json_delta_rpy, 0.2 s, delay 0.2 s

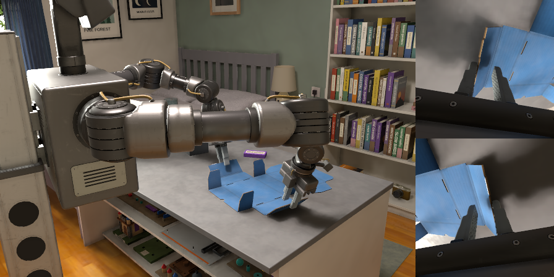R 599 -178 660, 0 34 -94, 0 -94 -34, 27. L 597 203 659, 1 -34 -94, 1 -94 34, 27. Base. Camera -112 -973 1209, 45 83 -31, 87 -49 -3

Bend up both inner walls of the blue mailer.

{"right": {"position": {"x": -0.6, "y": 29.6, "z": 15.8}, "rotation": {"roll": -3.5, "pitch": 0.0, "yaw": 0.0}}, "left": {"position": {"x": 0.0, "y": -29.2, "z": 16.4}, "rotation": {"roll": 3.5, "pitch": 0.0, "yaw": 0.1}}}
